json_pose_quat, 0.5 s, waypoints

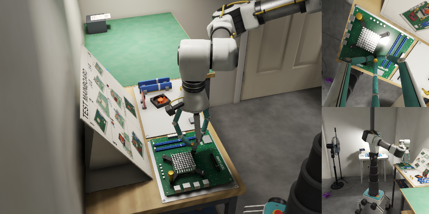R 398 176 55, 0 0 -100, 51 -86 0, 10, tips 0 -11 199, 10 6 199, -11 6 199. Camera 211 796 681, 33 -73 -60, -92 -38 -6
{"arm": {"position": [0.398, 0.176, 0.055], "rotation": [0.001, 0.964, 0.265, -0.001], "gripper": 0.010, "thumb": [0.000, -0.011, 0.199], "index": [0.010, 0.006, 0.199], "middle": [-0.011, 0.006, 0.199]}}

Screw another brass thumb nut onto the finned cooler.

{"arm": {"position": [0.399, 0.176, 0.056], "rotation": [0.000, 0.889, 0.458, -0.001], "gripper": 0.014, "thumb": [0.000, -0.014, 0.200], "index": [0.012, 0.007, 0.199], "middle": [-0.013, 0.007, 0.200]}}
